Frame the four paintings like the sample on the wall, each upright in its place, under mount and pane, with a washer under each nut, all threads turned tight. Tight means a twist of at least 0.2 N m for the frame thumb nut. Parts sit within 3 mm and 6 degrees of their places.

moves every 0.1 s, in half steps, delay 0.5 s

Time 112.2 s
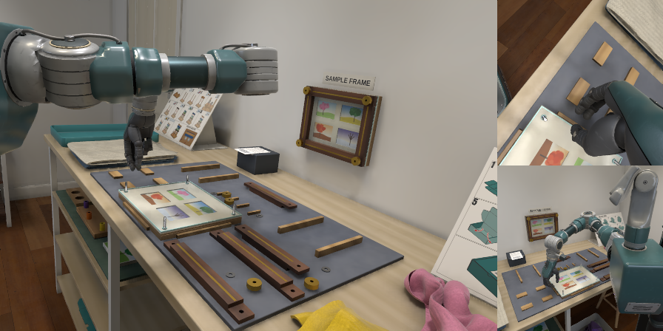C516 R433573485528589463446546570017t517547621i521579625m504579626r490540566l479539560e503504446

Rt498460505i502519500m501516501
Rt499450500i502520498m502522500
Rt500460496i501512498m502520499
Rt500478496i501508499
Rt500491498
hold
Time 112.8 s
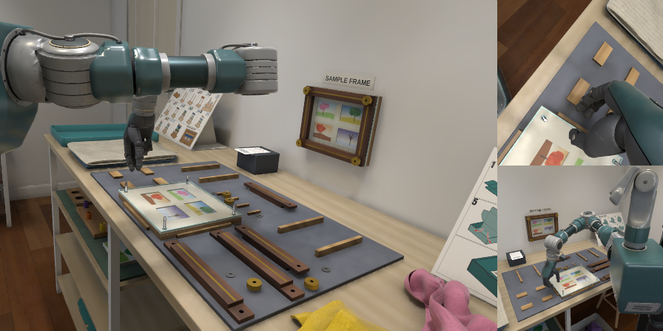C516 R433573485528588463446547570034t516535625i522587627m504583626r490540566l479539560e503504446

hold
R508500480501492502500t500502500i500496501m500498500
R520500462501482506500t500507501i500489501m500492500
R538502435502470510500t500512501i500485501m500488500
R549502417502462514500t500515501i500487500m500488500
R555502405502456514500t500514500i500488500m500488500
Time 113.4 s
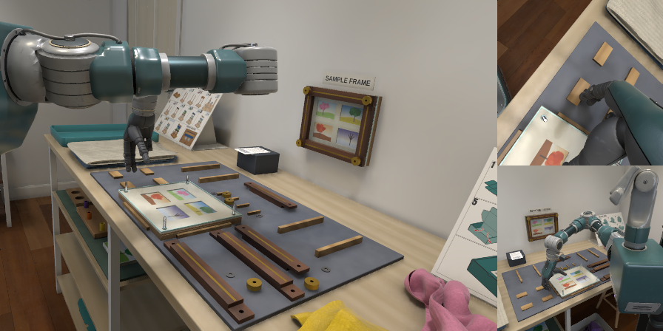C516 R433573485528588463446547570096t515488623i524606624m506606625r490540566l479539560e503504446

R557502405501454515500t500513500i500488500m500488500
R557504405501454515500t500514500i500488500m500488500e497548335
R557504405501454515500t500512500i500494500m500488500e481550334
R557504405502452514500t500504500i500495500m500493500e465544342
R558504404502452514500t500502500i500497500m500495500e450536349
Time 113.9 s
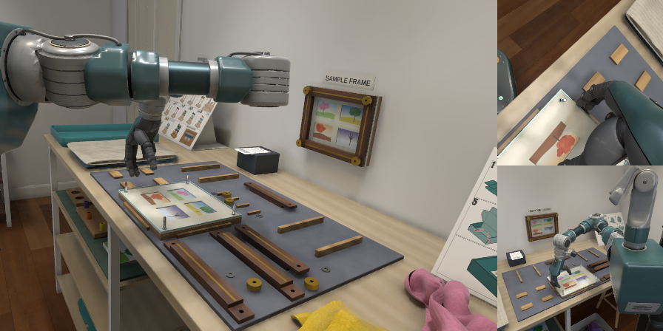C516 R440573474529591470431541559077t515500624i524590625m506595625r490540566l479539560e509509428

R559504405501454515500t500498500i500499500m500499500e442528364
R559504405501454515500t500510499i499495499m500495499r500500499l500500499e436516380
R560504407501454515500t500501500i500499500m500498500r500501500l501500500e437504399
R560504407501452515500t500506499i500496499m500497499e444470416
R560504407500452513500t500498500i500502500m500501500e454432431
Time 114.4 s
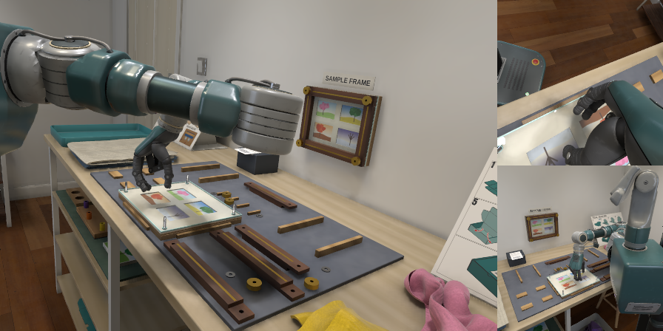C516 R454574450525595483408529526043t515518624i524576625m506577625r490540566l479539560e507521387

R560504407500454513500
R560504407500454513500i500502501m500501501e467394467
R561506409501454515500r500499500e475374481
R560506412500454513500e483376501
R553512421502458513500e490408511
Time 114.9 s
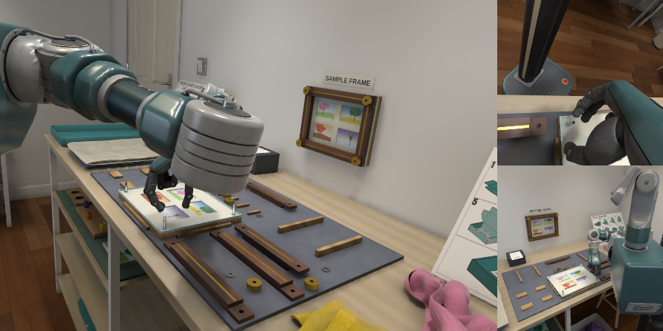C516 R469575426516599494402515488035t515522624i524572625m506573625r490541566l479539560e491523357

R535524448502472508500e501448517
R514532478501486502500
R502524499500496500500
R499510503
hold
